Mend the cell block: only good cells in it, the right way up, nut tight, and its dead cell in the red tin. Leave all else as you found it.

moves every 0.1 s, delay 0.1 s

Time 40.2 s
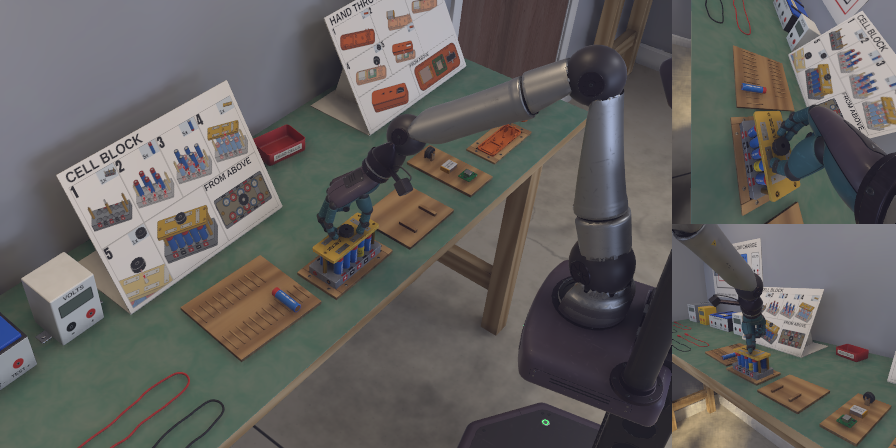C542 R513781561502600500401502490036t515521625i524572625m506572625r490540566l479538558e612683550

R501497500501538501500l500501501
R500497500501535501500
R500498500500535501500
R500498500500536501500
R500498500501537500500
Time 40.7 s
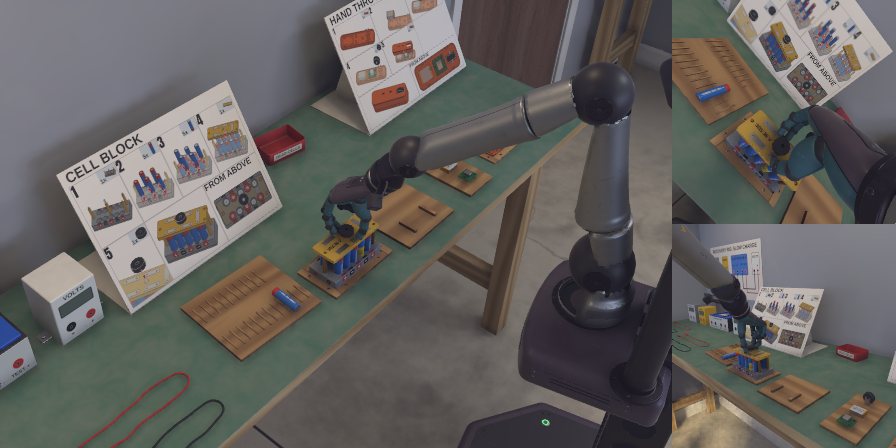C542 R513781560501600499413501549036t515521625i524572625m506572625r490540566l479539559e609680530

R500498501501538500500
R500498501501544500500
R501499502501554500500
R501499501501563500500
R501499501501567500500
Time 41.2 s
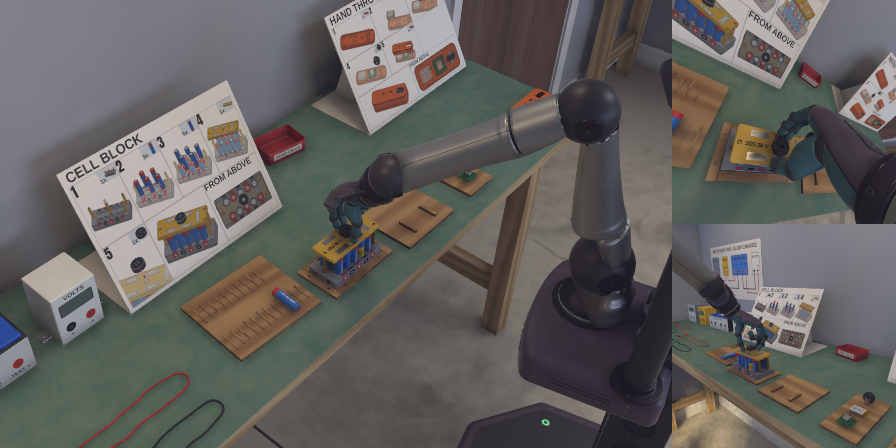C542 R513780561500600499457501590036t515521625i524572625m506572625r490540566l479539559e602681523

R501499500501568499500
R501499500501569499500
R501500499500569499500t500506500i500495500m500495500
R501500499500569499500
R502500499499556499500i500495500m500495500
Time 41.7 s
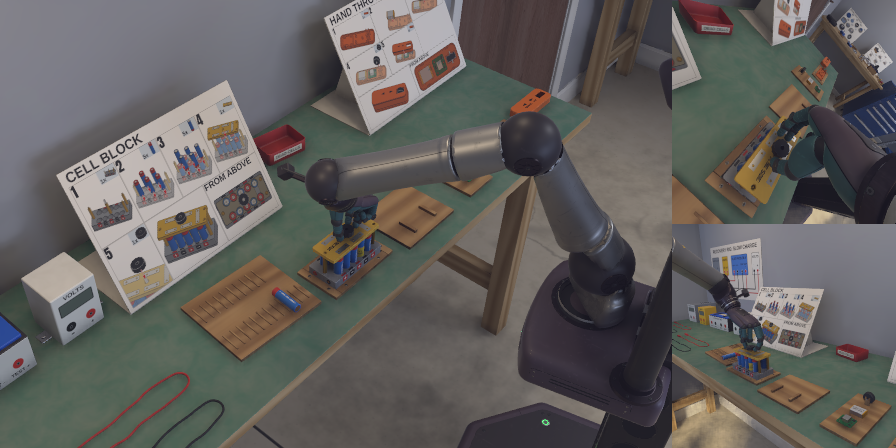C542 R512780561499600500556500583032t515523625i524570625m506570625r490540566l479539559e581692516

R501500500499534499500m500498500
Rt500505499
R502500500t501511497i499496498m500497498r500500498l500501498
Rt501509498i499497499r500500497l501500497
Rt501509498i499497499l501500497
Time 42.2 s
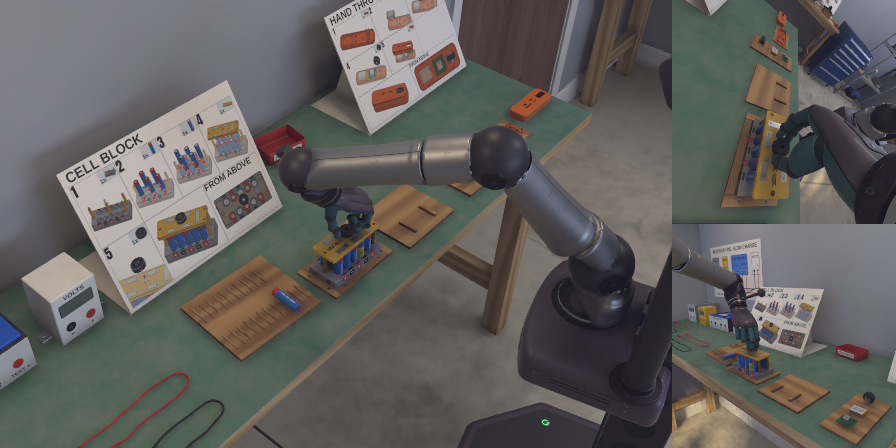C542 R512780561500600500584500555024t515527624i524566625m506566624r490540564l479540558e570700517

R502499501500497500500t501510497i499496499m500496499r500500497l501501498
R502499501500492500500t501511497i499495499r500500497l500500498
R502499501500478500500t501512497m500495499l500500498
R502499501499459500500r500500497l500500498
R502499501500444500500t500513497i500494499m500495499l500501498
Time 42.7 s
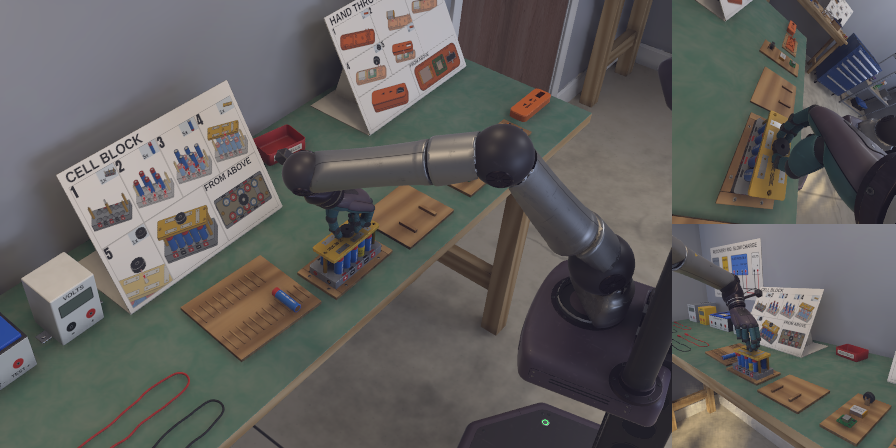C542 R512780561500600500574500567023t515528624i523566625m506566624r491540561l479540554e572698516

R501499500500436500500r500501497l500501498
R501499500500434500500t500516496i500493498m500494498l500501498
R501499500500433500500t500517495
R501499500500433501500r499501499l500501499
R501499500500433501500l500501499
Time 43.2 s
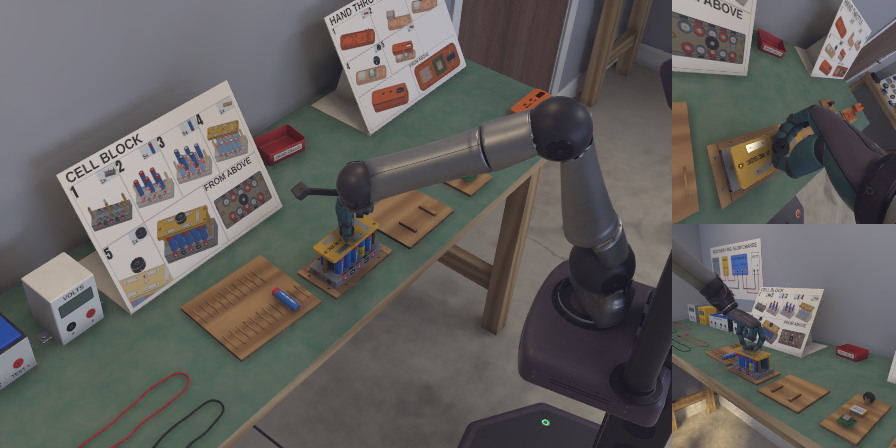C542 R512780561501600499488501599022t515528624i524565625m507565625r491541557l479541552e592686517

R501499500500439501500
R501499500500449501500r500501499
R501499500500458501500
R501499500500462501500
R501499501500464501500
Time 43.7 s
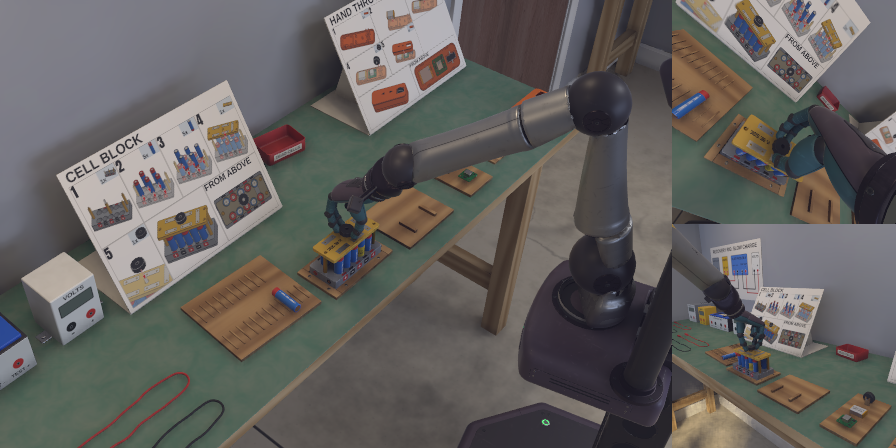C542 R513780560501600500416501554022t515528624i524565625m507566625r490542556l478542551e608680528

R501499501500466501500
R501499501500467501500m499493498r500501499
R501499501500466500500
R501500501500462500500e504507544
R500499501499456500500
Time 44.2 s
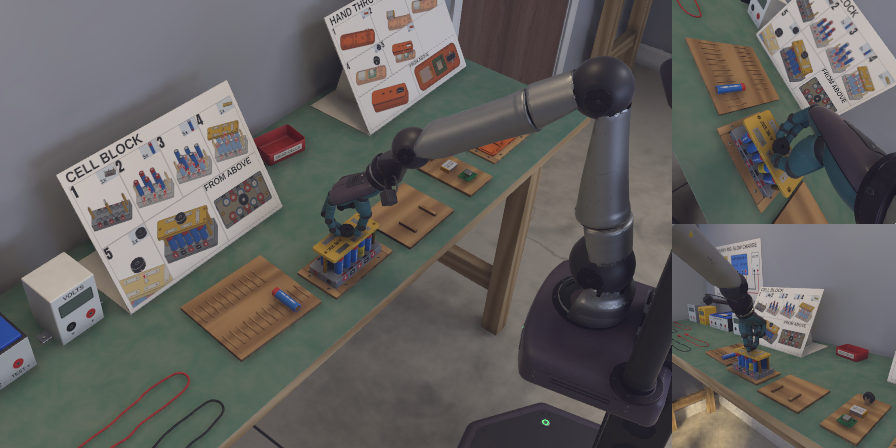C542 R513780561501600501401501511022t515528624i524565625m506565625r490543556l478542551e611680537

R500499501499451501500
R500499500499444501500
R500499500499438501500
R500499500499434500500
R501499501499433500500
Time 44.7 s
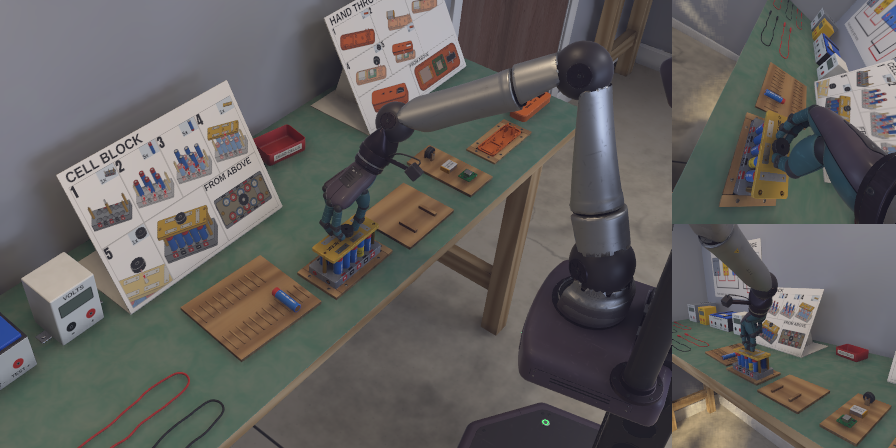C542 R512780561500600501429500429022t516528624i524565625m505565625r490543556l478542551e608691566

R501499500500433499500
R501499500500433499500
R501500500500433499500t498515495
R501500500500437499500t499511497i499495499m500495498
R501500500501456499500t500503500i500499500m500499500
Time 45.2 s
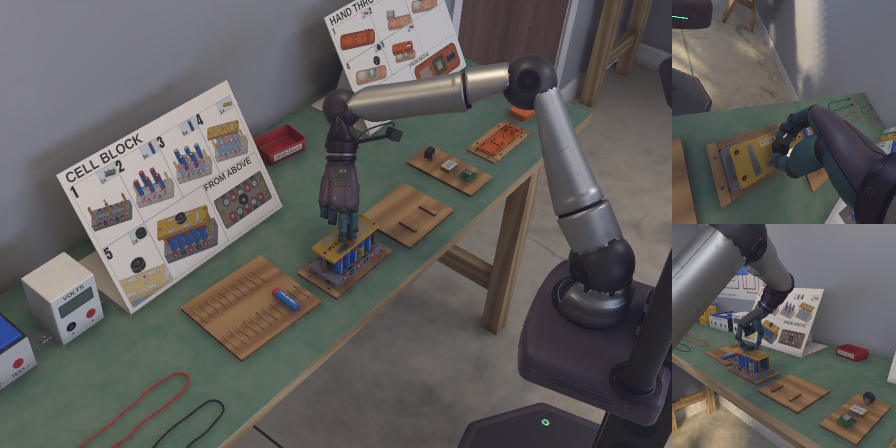C542 R512780561498600500512500401022t516528624i524565625m505565625r490543556l478542551e593705578

R501499499501481498500t500499500i500501500m500501500
R502499500501516498500t500497500i500503500m500504500
R502500500501544499500t499495500i500505500m500506500r500500501
R502500500501561499500t499495500i500506500r500497503l500499501
R502500500500567500500i499504500m501503500r500498506l501498505
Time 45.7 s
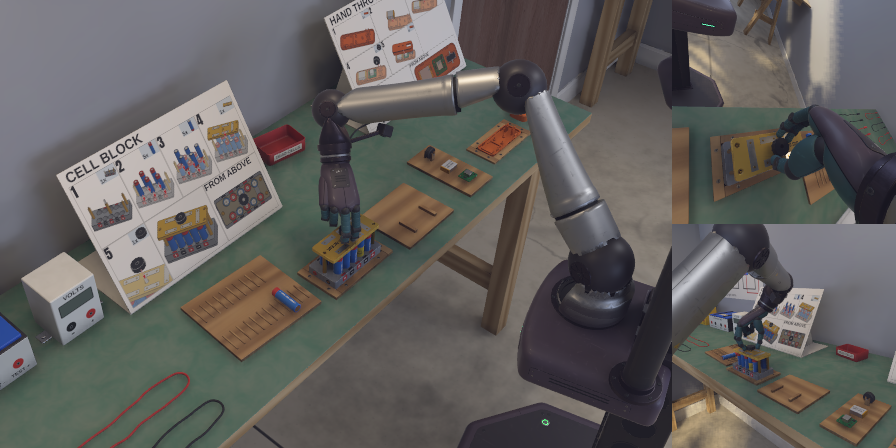C542 R512780561499600500508500400031t516524624i525569625m505570625r490542556l478542551e589708579

R501500500500569500500r500499504l500498504
R501500501500570500500r500500507l501498506
R501500500500570500500l500499504
R502500501500567500500l500500504
R502500501500560501500l500500502
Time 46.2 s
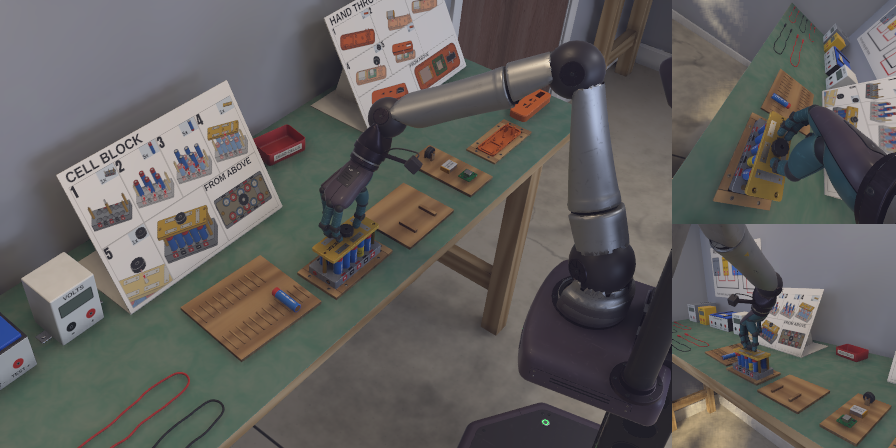C542 R512780561501600500418501442036t515521624i524572625m506572625r490540565l479539558e608690565

R502500500501553501500r500500501
R502500500501548501500
R501499500501542500500
R501498500501538501500
R500498500501535501500
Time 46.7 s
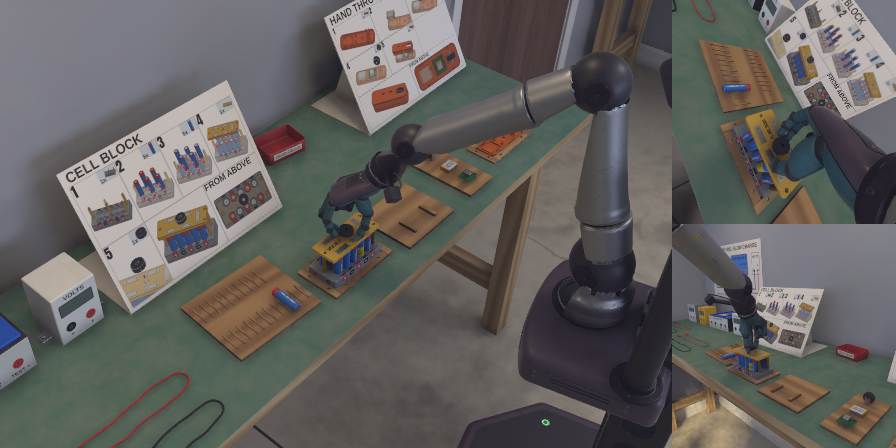C542 R513780561501600500401501514036t515521624i524572625m506572625r490540566l479539560e611681541

R501498499501535500500
R501498499501536500500
R501498500501537500500
R500498501501538500500
R500498502501544500500
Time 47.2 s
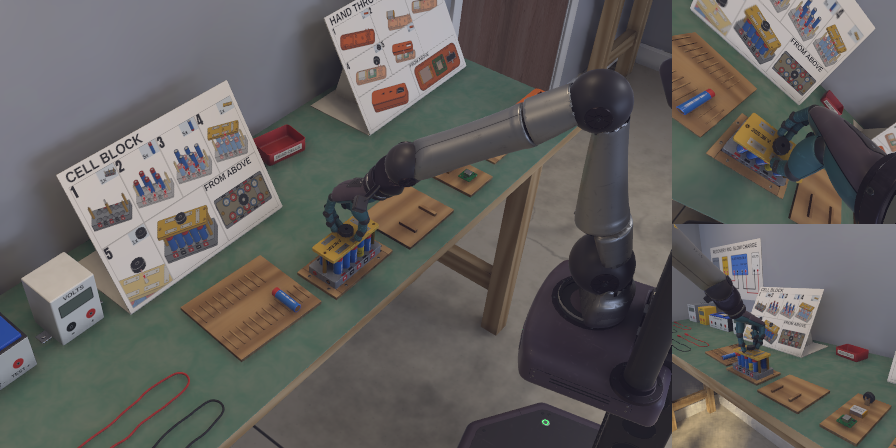C542 R513780560501600499426501567036t515521624i524572625m506572625r490540566l479539560e607680526

R500499502501554500500
R501499501502562500500
R501499501502567499500
R501499500501569499500
R501499500501569499500
